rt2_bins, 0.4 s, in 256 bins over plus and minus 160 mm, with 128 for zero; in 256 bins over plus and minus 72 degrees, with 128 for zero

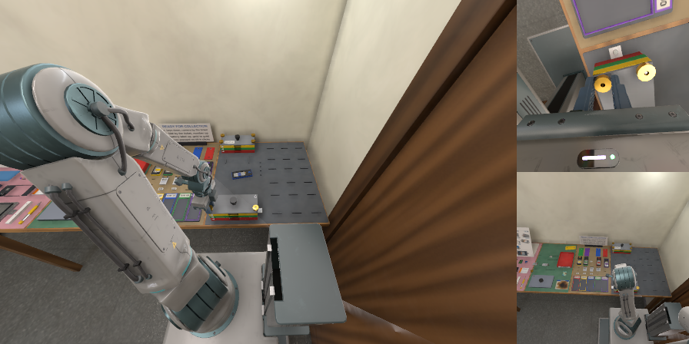R 113 -303 86, 1 0 -100, -18 -98 0, 24. Base. Head -91 47. Camera -78 71 704, -1 -68 -74, -100 2 0

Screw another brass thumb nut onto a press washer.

0 128 128 128 129 128 43 209 128 128 128 128 128
